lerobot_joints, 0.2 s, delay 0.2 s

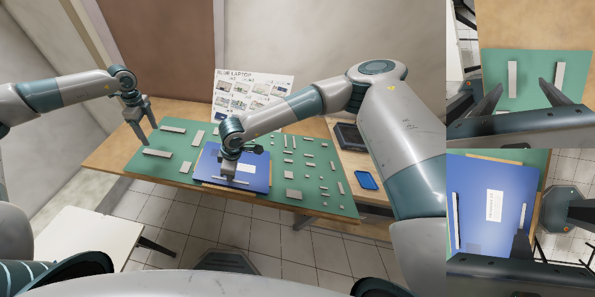R joints 96 14 -111 120 -95 71 25, 438 2 53, 1 0 -100, -99 14 -1, 0. L joints 92 57 -95 99 -90 87 -46, 604 380 120, 0 0 -100, 100 3 0, 100. Torso joints 727. Base. Camera 129 7 600, 65 5 -76, 8 -100 0
{"right_j1.pos": 96.3, "right_j2.pos": 13.6, "right_j3.pos": -110.6, "right_j4.pos": 120.3, "right_j5.pos": -95.0, "right_j6.pos": 70.7, "right_j7.pos": 24.8, "right_grip.pos": 0, "left_j1.pos": 92.1, "left_j2.pos": 56.8, "left_j3.pos": -95.1, "left_j4.pos": 99.0, "left_j5.pos": -89.6, "left_j6.pos": 86.7, "left_j7.pos": -46.2, "left_grip.pos": 78, "t1.pos": 727.3, "forward.pos": 0.0, "left.pos": 0.0, "turn_left.pos": 0.0}

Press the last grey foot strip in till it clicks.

{"right_j1.pos": 99.5, "right_j2.pos": 16.6, "right_j3.pos": -109.3, "right_j4.pos": 123.4, "right_j5.pos": -91.9, "right_j6.pos": 71.1, "right_j7.pos": 22.0, "right_grip.pos": 0, "left_j1.pos": 92.2, "left_j2.pos": 57.0, "left_j3.pos": -95.1, "left_j4.pos": 99.6, "left_j5.pos": -89.7, "left_j6.pos": 86.7, "left_j7.pos": -45.8, "left_grip.pos": 78, "t1.pos": 728.8, "forward.pos": 0.1, "left.pos": 0.2, "turn_left.pos": 0.0}
